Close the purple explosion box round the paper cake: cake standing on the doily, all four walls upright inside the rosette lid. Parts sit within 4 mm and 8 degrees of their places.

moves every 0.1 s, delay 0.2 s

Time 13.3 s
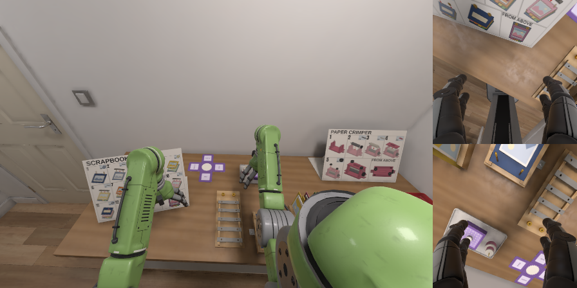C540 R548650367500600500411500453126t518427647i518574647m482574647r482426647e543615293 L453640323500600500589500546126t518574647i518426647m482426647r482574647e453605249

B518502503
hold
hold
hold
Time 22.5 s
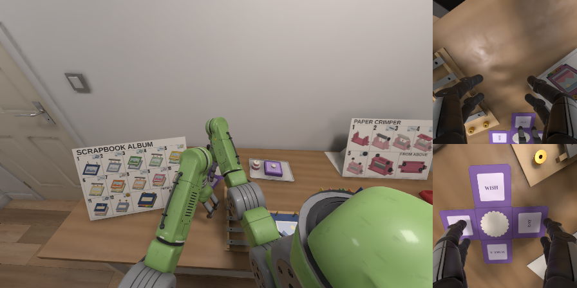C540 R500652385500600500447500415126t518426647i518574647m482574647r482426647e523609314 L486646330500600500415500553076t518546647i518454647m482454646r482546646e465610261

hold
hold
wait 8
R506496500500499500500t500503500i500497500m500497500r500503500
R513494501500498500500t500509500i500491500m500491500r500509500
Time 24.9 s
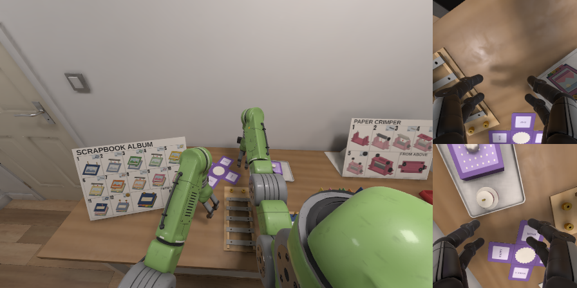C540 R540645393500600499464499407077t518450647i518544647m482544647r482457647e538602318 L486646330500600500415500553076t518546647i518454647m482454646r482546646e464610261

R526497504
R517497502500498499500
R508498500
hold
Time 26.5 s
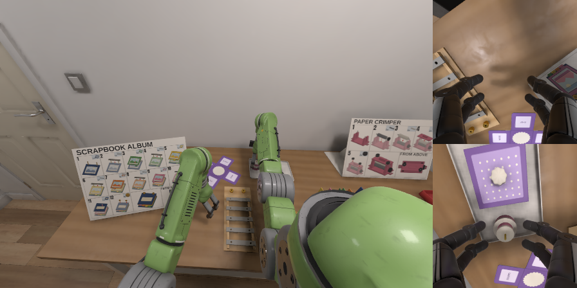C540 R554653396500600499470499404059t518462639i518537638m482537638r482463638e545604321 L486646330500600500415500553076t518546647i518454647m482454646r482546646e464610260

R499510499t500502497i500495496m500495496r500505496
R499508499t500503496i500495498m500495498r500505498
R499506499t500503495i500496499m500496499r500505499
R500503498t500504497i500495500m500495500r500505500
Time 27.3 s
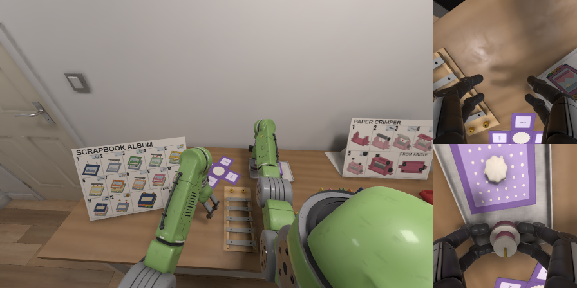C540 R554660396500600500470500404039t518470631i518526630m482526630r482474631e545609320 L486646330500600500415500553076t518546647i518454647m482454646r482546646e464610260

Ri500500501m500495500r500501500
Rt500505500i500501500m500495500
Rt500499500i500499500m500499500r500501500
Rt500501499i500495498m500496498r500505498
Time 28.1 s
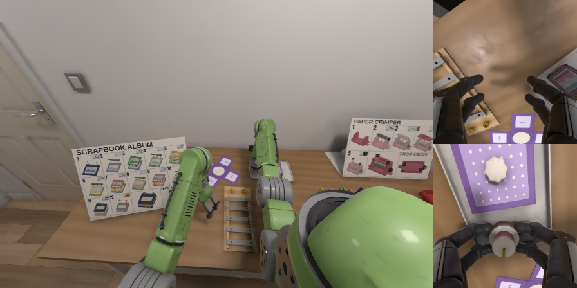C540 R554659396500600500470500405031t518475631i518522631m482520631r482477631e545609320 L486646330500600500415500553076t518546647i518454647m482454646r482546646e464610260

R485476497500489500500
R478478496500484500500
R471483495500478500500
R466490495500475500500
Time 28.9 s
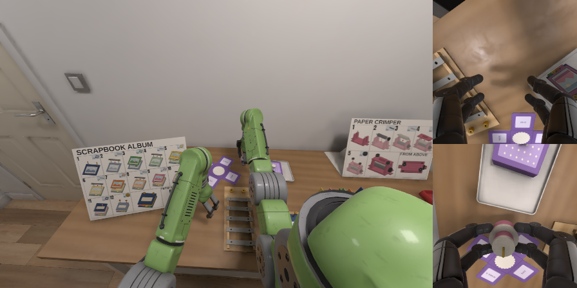C540 R535647393500600500519500402030t519475631i518522631m482520630r482477631e538601318 L486646330500600500415500553076t518546647i518454647m482454646r482546646e465610260

R465499494500474501500
R465501494500474501500
R466504495500475500500
R468508495500476500500
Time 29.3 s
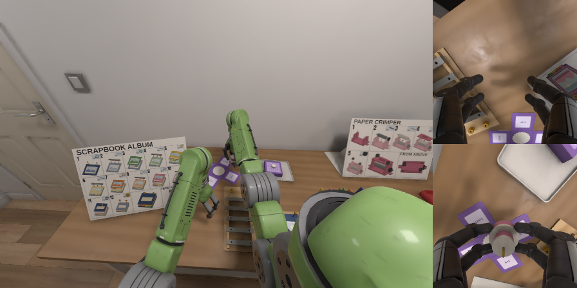C540 R520647391500600500556500417030t519475631i518522631m482520630r482477631e532599316 L486646330500600500415500553076t518546647i518454647m482454646r482546646e465610261

R473513495500479501500
R477516496500483501500
R483514496500488500500
R490510497501492500500
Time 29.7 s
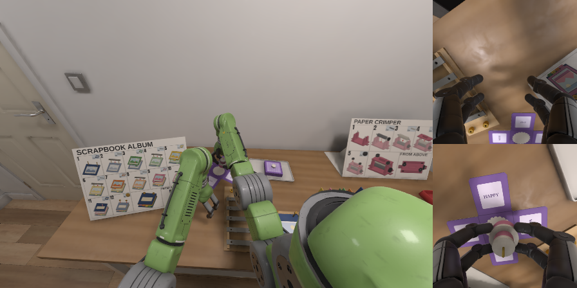C540 R508652390500600499580500440030t519475631i518522631m482520630r482477631e526600316 L486646330500600500415500553076t518546647i518454647m482454646r482546646e465610261

R495505498
hold
hold
R500499498500500500500
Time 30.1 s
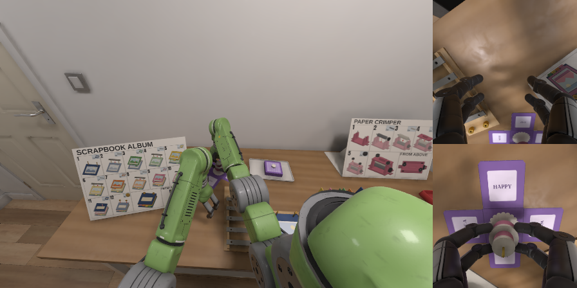C540 R504656389500600500586500449030t519475631i518522631m482520630r482477631e524602315 L486646330500600500415500553076t518546647i518454647m482454646r482546646e465610261

R500500499
R499503499
R499507498
R499510498
R499510499
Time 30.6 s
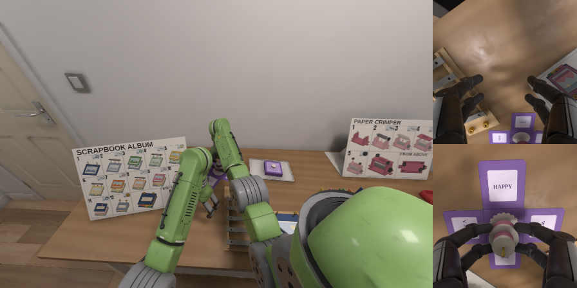C540 R504657389500600500586500449030t519475631i518522631m482520630r482477631e524603315 L486646330500600500415500553076t518546647i518454647m482454646r482546646e465610261

R499507499
R500505498
hold
hold
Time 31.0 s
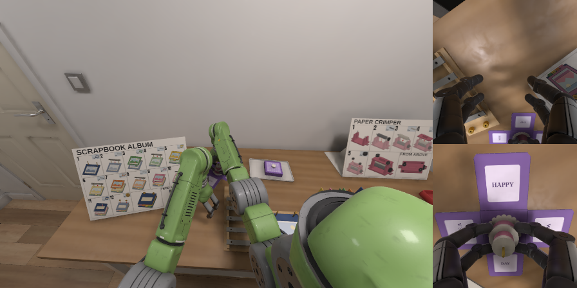C540 R503661389500600500586500449030t519475631i518522631m482520630r482477631e524605315 L486646330500600500415500553076t518546647i518454647m482454646r482546646e465610260

Rt500503499i500496499m500496499r500505498 Lt500495496i500505495m500506495r500494495
Rt500501500i500499500m500499500r500501500 Lt500490490i500511487m500511487r500489487
Rt500499500i500501500m500501500r500499500 Lt500488486i500513485m500513485r500487485
Rt500498500i500502500m500502500r500498500 Lt500488492i500504500m500504500r500496500
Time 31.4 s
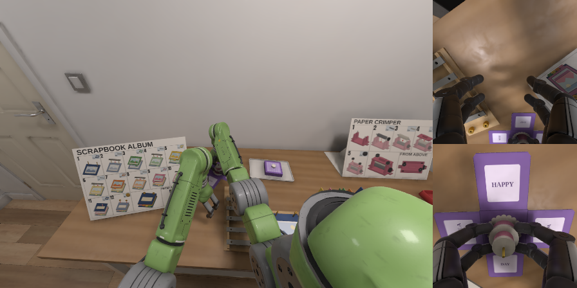C539 R503661389500600500586500449030t519475631i518522631m482520631r482477631e524606315 L486646330500600500415500553069t518543645i518458644m482458644r482542644e465610261

Rt500497500i500503500m500503500r500497500 Lt500490498i500513499m500513499r500487499
Rt500497500i500503500m500503500r500497500 Lt500503502i500502496m500502496r500498496
Rt500494501i500508500m500509500r500493500 Lt500505499i500500494m500500494r500500494
Rt500496500 Lt500503495i500496495m500496495r500504495
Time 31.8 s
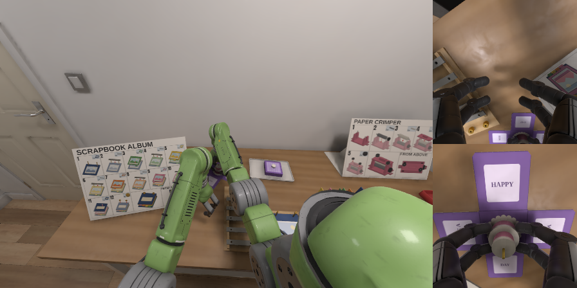C540 R504661389500600500586500449035t519473631i518524631m482522631r482475631e524606315 L486646330500600500415500553042t518528636i518470638m482471637r482529637e465610261

Ri500505500 Lt500498495
hold
Rr500500499
hold
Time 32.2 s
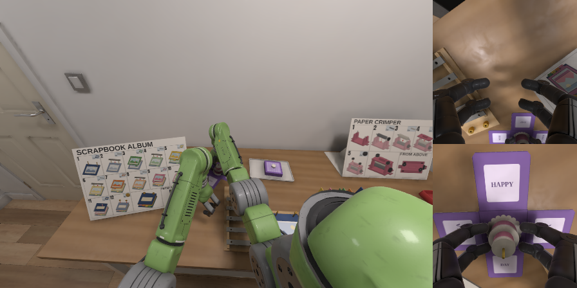C540 R504661389500600500586500449046t519468631i518531631m482530631r482469631e524606315 L486646330500600500415500553047t518532631i518469631m482469631r482531631e465610261

Rt500501500
hold
R500498499
R500495499
R500489499 L501500500
R500482499 L504501504500500501500
R506479504e499494502 L508503510499499501500e506495512
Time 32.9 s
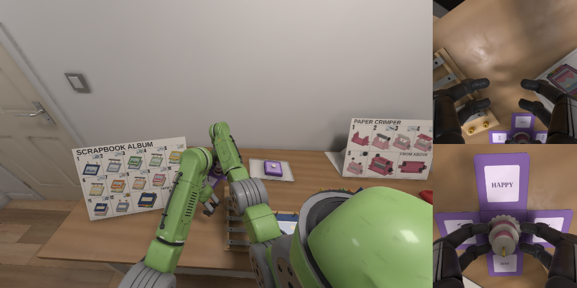C540 R504660389500600500586500449046t519469631i518531631m482531631r482469630e524605315 L486646330500600500415500553046t518531631i518469631m482469631r482531631e465610261

R516481512e505488512 L513505517499499501500e509490519
R526487520500500499500e508489518 L516507522499499501500e511489523
R534491527501500499500e512489523 L515509526499499501500e511489524
R536497531 L512511527
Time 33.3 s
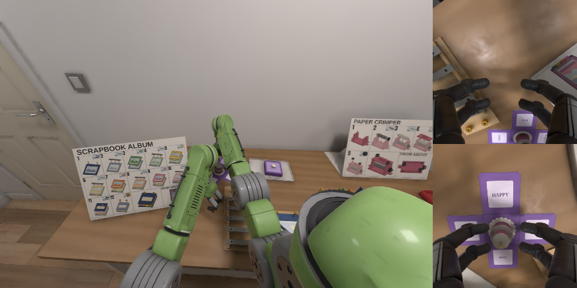C539 R508653393500600500586500449045t519469631i518531631m482531631r482469630e525602317 L490648336499600498415500552046t518531631i518469631m482469631r482531631e467608266

R533500535502500499500 L509511528
R528507535 L504513525
R523514534503500499500 L497517520501499500500
R516519527 L492519513
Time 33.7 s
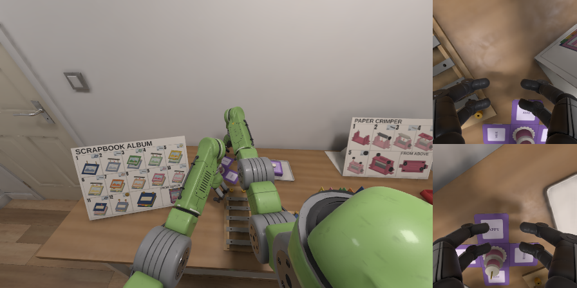C540 R523651407501600501586499449046t519469631i518531631m482531631r482469630e530595328 L495652347497600496414500552046t518531631i518469631m482469631r482531631e472603276

R509522516503500499500 L488520505500500500500
R504519507503500499500 L489518500
R501513501e500514500 L494512498e497505500
R500507499e500510498 L498507498
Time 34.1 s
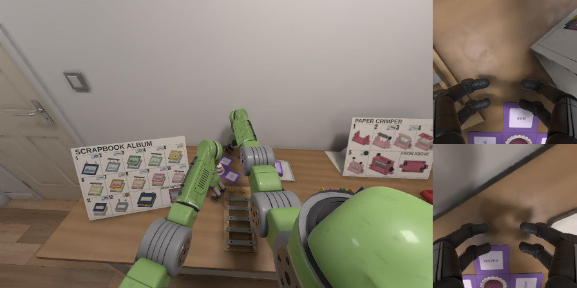C540 R529660417502600502586499449046t519469631i518531631m482531631r482469630e533592338 L492660352497600495414500551046t518531631i518469631m482469631r482531631e471604281

R500504497 L499503498
hold
R499502498
Rm500501501r500500501 Lm500500501
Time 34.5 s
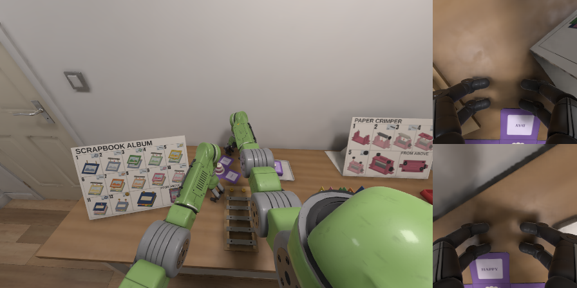C540 R529662418502600504586500449046t519469631i518531631m482530630r482469630e533595339 L491662353497600496414500551046t518531631i518469631m482469630r482531630e470605281

Rm500501501 Lr500500501
hold
R498502496m500501501 L501502500
R497502493 L502501503
R495501491r500499501 L503501505m500499502r500501501
R496501492m500502501 L503501504
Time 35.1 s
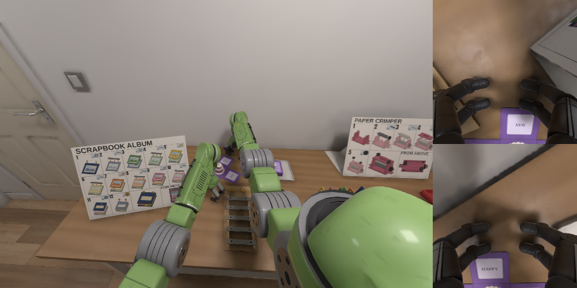C539 R529662418502600504586500449045t519469631i518531631m482531630r482469630e533595339 L491662353497600496414500551046t518531631i518469631m482469630r482531630e471605282

R497500494 L502499502
R498497496r500499501 L501497500
R498494497r500499501 L500494499r500501501
R498490496m500499500 L500489499
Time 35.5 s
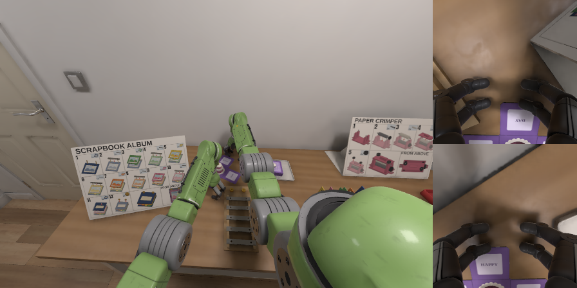C540 R528662416503600504586500449045t519469631i518531631m482531631r482469631e533597336 L492662355497600496414500551046t518531631i518469631m482469631r482531631e472603284

R498486495499500501500 L501485500502501499500m500500499
R497483494498500501500 L502482501503501499500
R495482492497500501500 L503481504503500499500
R494482490497499502500 L505481506502500498500r500500499
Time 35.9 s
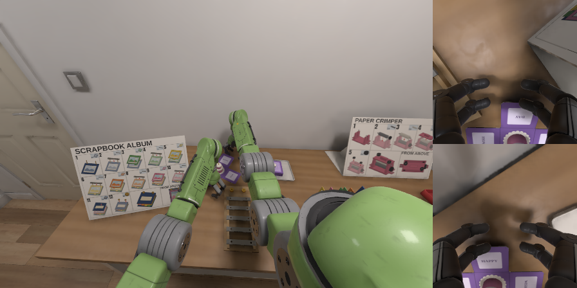C540 R528657415502600503586500448045t519469631i518531631m482531631r482468631e533596335 L492658355498600497414500551046t518531631i518469631m482469631r482532632e471602283

R493482488 L506481509502501499500
R492484486 L507482511
R490485484498500500500 L509483513501501499500
R490487482497500501500 L509486513502500498500
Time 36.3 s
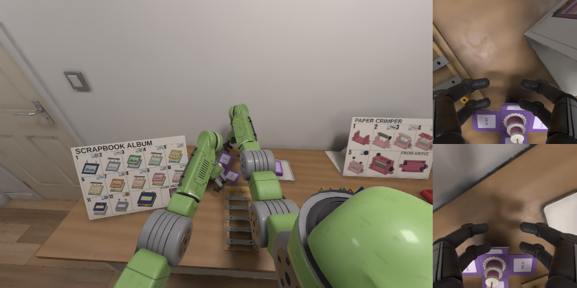C540 R526650412500600501586501449045t519469631i518531631m482531631r482469631e533592334 L495650359499600500414499551046t518531631i518469631m482469631r482531630e472598285

R490491482495500502500 L509491513504500497500
R490496482493499504500e499501501 L508496513507500496500e501496504
R490502483491500505500r500501500 L508501514509500495500r500499501
R490508483489500506500 L509507514510500494500
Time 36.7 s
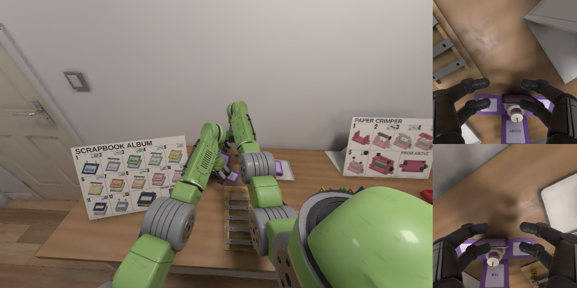C540 R522645405497600496586501448045t519469631i518531631m482531631r482469631e531591331 L499645366502600504414500551046t518531631i518469631m482469631r482532630e474592289

R490511483489500506500 L509511514510501493500
R491508484491500505500 L507509513510501494500
R493507485493500503500 L506507510507500496500
R494505488r500499500 L505505508
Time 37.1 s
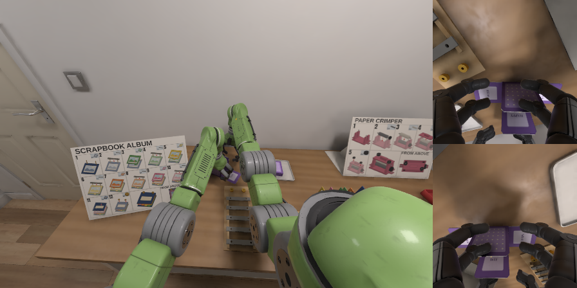C540 R517648398489598482586500449045t519469631i518531631m482531631r482469631e532591332 L503648372510598518414500552046t518531631i518469631m482469631r482531631e474596288

R495504491 L504504506502500499500
R497503493 L502503503
R498502496 L501502500
hold
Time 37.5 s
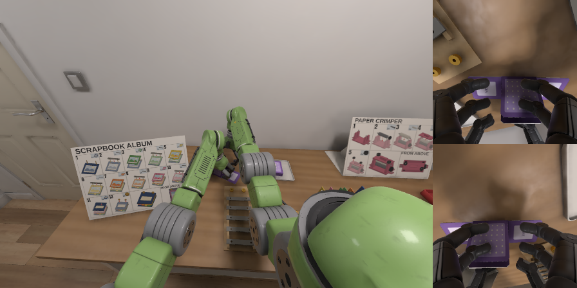C540 R515651394487597478586500449045t519469631i518531631m482531631r482469631e531592331 L505651376513597522414500551046t518531631i518469631m482469631r482531631e474597289

R501498501 L498498495500500500500
R505496507502500500500 L494497489499500501500r500501500
R509496512504500498500 L490497484497500502500
R510498515506500496500 L489498482494500503500
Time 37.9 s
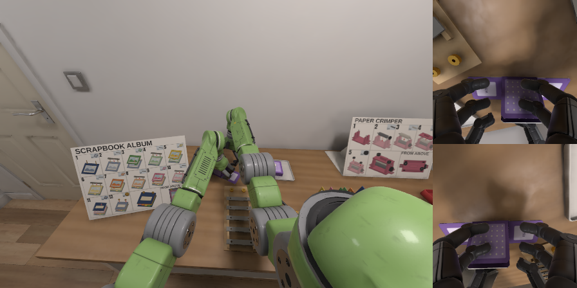C540 R515651395487597478586500449045t519469631i518531631m482531631r482469631e531593331 L505651376513597522414500551046t518531631i518469631m482469631r482531631e474598288

R511500517508500495500 L488500480492500505500
R513502520510500495500 L486503477490500506500
R514501522511500494500 L485502474489500506500
R515497523511500494500 L485498473489500506500
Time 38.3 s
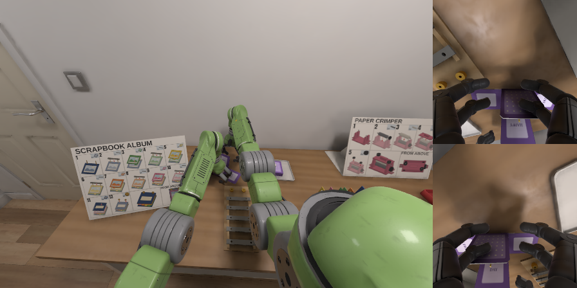C540 R520651402492599486586500449045t519469631i518531631m482531631r482469631e532593333 L500651368508599514414499551046t518531631i518469631m482469631r482532631e473600286

R511492518509500495500 L489495475491500505500
R506488508 L497496480495500503500
R501485500 L502498478e501510489
R498480496 L503498470e500519482
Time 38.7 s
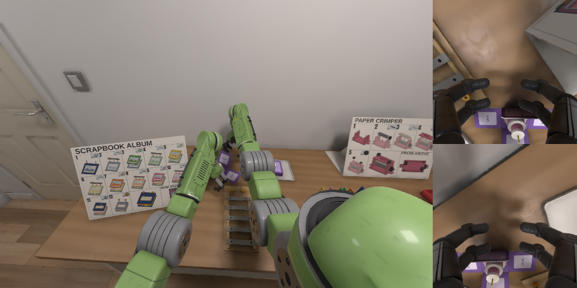C540 R525650412499600499586500449045t519469631i518531631m482531631r482469631e532594335 L495650358501600501414500551046t518531631i518469631m482469631r482532631e472599284

R492481491 L499498462
R486487486 L493499457
R481493481 L487502455499497501500
R477495479 L481503455499494501500
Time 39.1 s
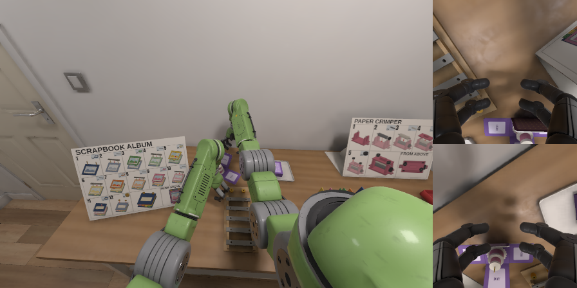C540 R524644410500600500586500449045t519469631i518531631m482531631r482469631e531592334 L495651345500600501414500551046t518531631i518469631m482469631r482532631e471607275

R477499478 L476505455499491500500
R479502478 L472506455498489500500
R481504479 L469508456498488501500
R482507481 L466509458498488501500
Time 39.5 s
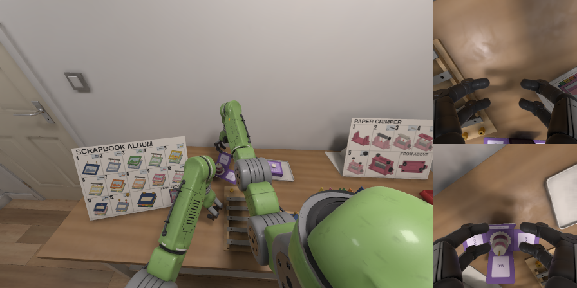C540 R515643402500600500586500449045t519469631i518531631m482531631r482469631e528595328 L487652326501600502409500542046t518531631i518469631m482469631r482532631e465615258

R484509482 L464510460499488501500
R484510482 L462511462499488500500
R486508484 L466511467498489500500
R489506487 L473508475498491501500
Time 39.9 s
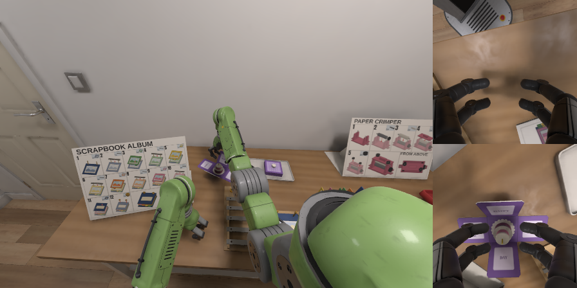C540 R507646394500600500586500449045t519469631i518531631m482531631r482469631e525600321 L473656309500600502403500526046t518531631i518469631m482469631r482532631e457620240

R494504492 L483505484499494501500
hold
L498501498
R500499499
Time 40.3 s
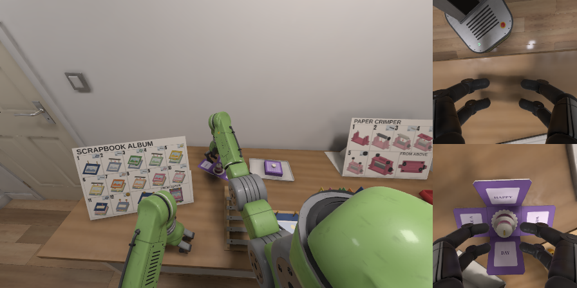C539 R504649390500600500586500449045t519469631i518531631m482531631r482469631e524604318 L463659300501600501401500515046t518531631i518469631m482469631r482532631e453624229

hold
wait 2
Rt500495505i500505505m500505505r500495505
Rt500482514i500519514m500518514r500482514
Rt500472516i500533516m500533516r500467516
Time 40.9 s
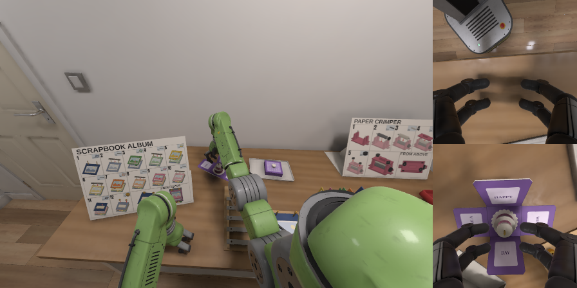C539 R503649390500600500586500449045t519469631i518531631m482531631r482469631e524604317 L463659300500600500401500515046t518531631i518469631m482469631r482532631e453624228

Rt500466510i500536510m500536510r500464510
Rt500477503r500476503
Rt500485499i500511499m500511499r500489499
hold
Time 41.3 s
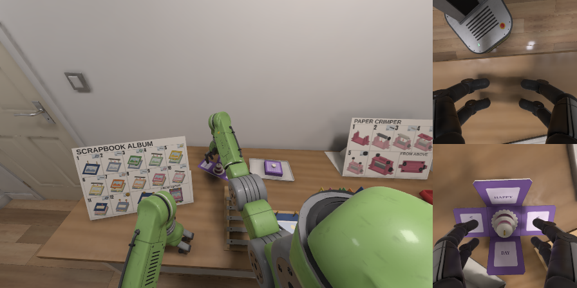C539 R503649390500600500586500449105t519441647i518563647m482563647r482437647e523604317 L463659300500600500401500515046t518531631i518469631m482469631r482532631e453624228

Ri500501500m500501500r500499500
R500500499
R500504499
R500510499
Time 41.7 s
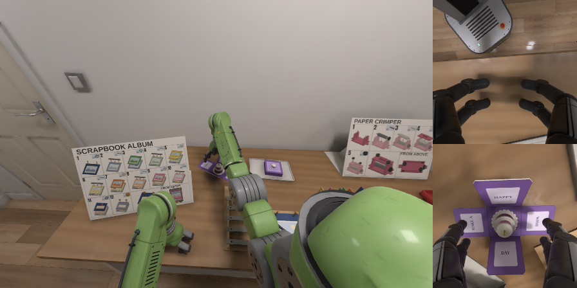C539 R503649390500600500586500449126t519426646i518573646m482574647r482426646e524604317 L463659300500600500401500515046t518531631i518469631m482469631r482532631e453624228

R500516499
R500520499
R499517499500499500500
R499512499501500500500
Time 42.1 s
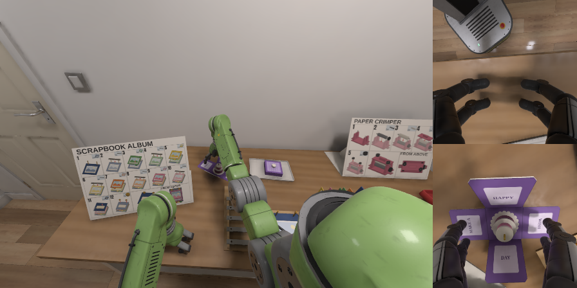C539 R503653390500600500586500449126t519426646i518574647m482574647r482426647e524606317 L463659300500600500401500515046t518531631i518469631m482469631r482532631e453624228

R498507502501503500500e500506499 Le500493498
R496504506500507500500e496499508
R494501510500511500500e495496513
R492501511500515500500e494496512 L500500499
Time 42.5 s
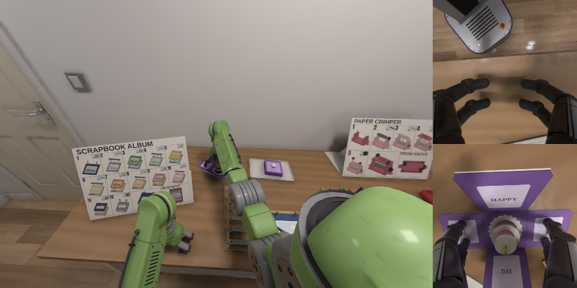C539 R503659391500600500585500448126t519426646i518574646m482575647r482426647e523610317 L463659300500600500401500515046t518531631i518469631m482469631r482532631e453623228

R491501509500518500500
R492501506500519499500
R493501503501518499500m500498500
R494501501501518500500
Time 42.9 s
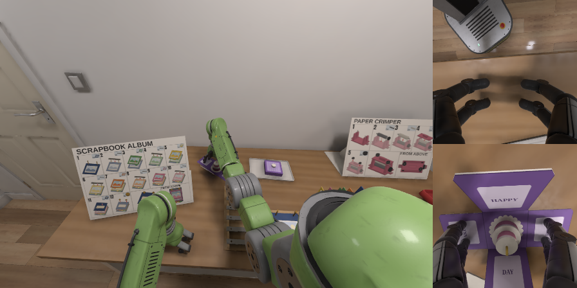C539 R500659395500600499573500431126t519426646i518575646m482575646r482426647e521607322 L463659300500600501401500515046t518531631i518469631m482469631r482532631e453622228

R494501501500519500500i500499500
R494501500500519500500t500500501
R494501498500519500500i500498500m500499501r500501500
R495501496500519500500t500501501
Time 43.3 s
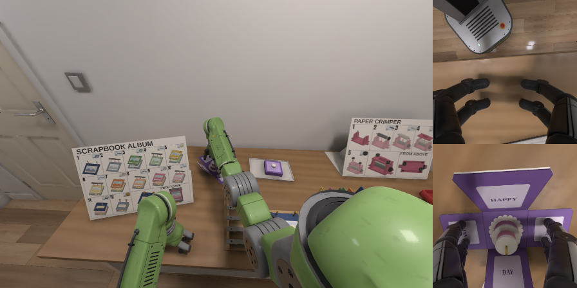C539 R497659397500600500552500414126t519426646i518575646m482574646r482426646e520608324 L463659300500600500401500515046t518531631i518469631m482469631r482532631e453622228

R495501495500518500500i500499501
R495501493500518500500
R496501487500517500500r500501501
R499501481499515500500m500498501
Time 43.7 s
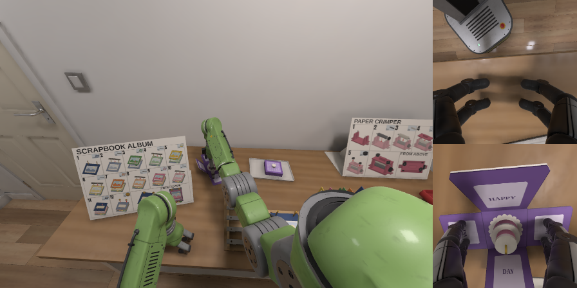C539 R495659396500600500527500404126t518425647i518574646m482574646r482426646e519609323 L463659300500600500401500515046t518531631i518469631m482469631r482532631e453622228

R501501475499512500500r500500501
R503501472500510500500t500502500
R504501470500508500500r500501500
R505501470499507500500
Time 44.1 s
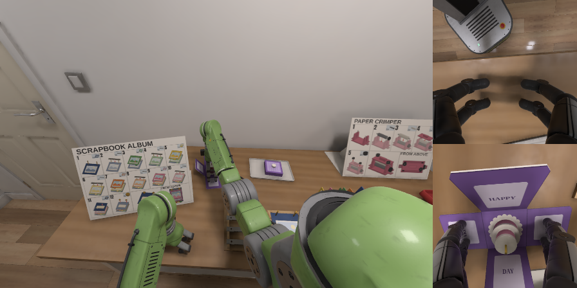C539 R494659389500600500506500400126t518425647i518574647m482574647r482426647e519613318 L463659300500600500401500515046t518531631i518469631m482469631r482532631e453622228

R505501472
R505501474499502499500
R504501477499502499500
R503501480e505499483 Le500501500
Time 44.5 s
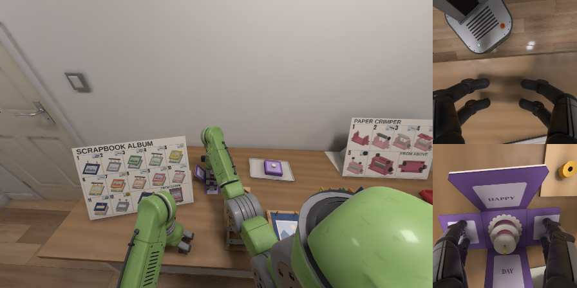C539 R496659378499600501496501400126t518427647i518573647m482573647r482426647e522618308 L463659300500600500401500515046t518531631i518469631m482469631r482532631e453622228

R502501485i500501499m500500499
R502502490t499500500
hold
R500501497m500501500
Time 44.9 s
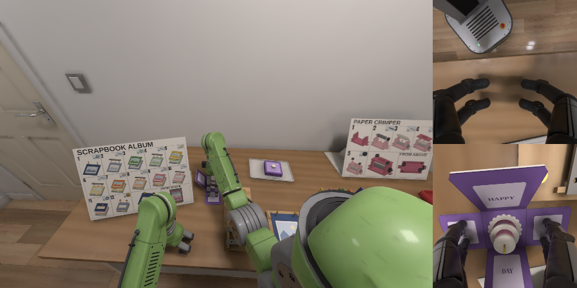C539 R497660370500600500494500400126t518427647i518573647m482573647r482426647e524620301 L463660300500600501401500515046t518531631i518469631m482469631r482532631e453623228

hold
Rt501500500i500501500
hold
R500501494i500501500
R500501490500501500500m500501500
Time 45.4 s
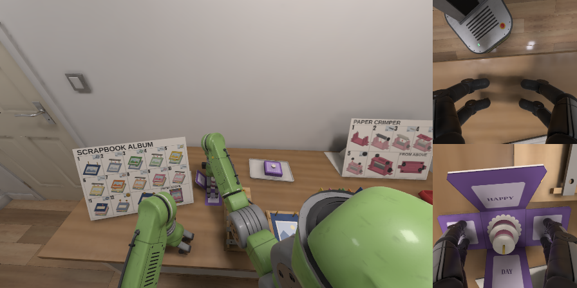C539 R497660369500600500494500400126t518426646i518574646m482574647r482425646e524620300 L463660300500600500401500515046t518531631i518469631m482469631r482532631e453623228

R500501485500502500500t500500501
R500501480500502500500
R500501475500502500500
R499501472
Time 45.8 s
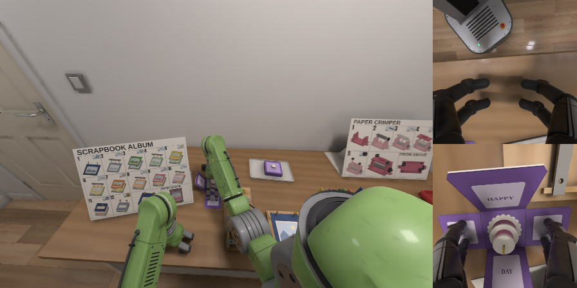C539 R497660365500600500492500400126t519426647i518575646m482574647r482426646e525621297 L463660300500600500401500515046t518531631i518469631m482469631r482532631e453623228

R499501470
R499501469
R498501468i500500501
R498501468t500501499
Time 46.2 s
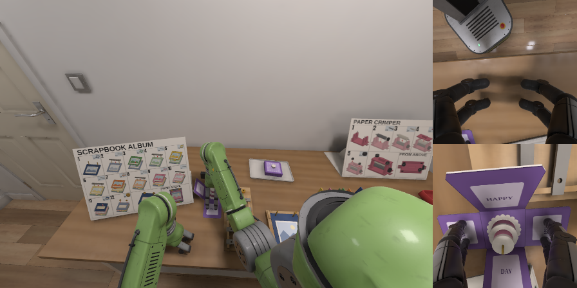C539 R497660353500600501491501400126t519426647i518575646m482574647r482426646e527623288 L463660300500600500401500515046t518531631i518469631m482469631r482532631e453623228

R498501469499501500500i500499500
R497501470499503500500i500499500
R496501473500505500500
R495501476500505500500
